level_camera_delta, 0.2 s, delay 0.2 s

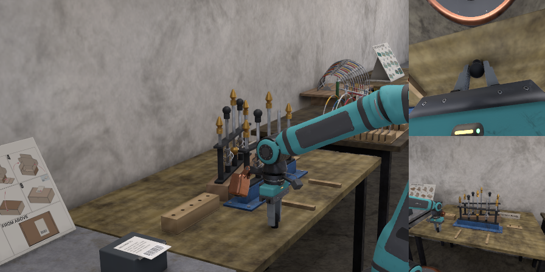R 194 625 1490, 0 100 0, -55 0 -84, 30. Base. Camera 1410, -1 23 97, 100 3 0

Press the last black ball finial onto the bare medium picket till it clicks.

R501432501500500500470 B500500500
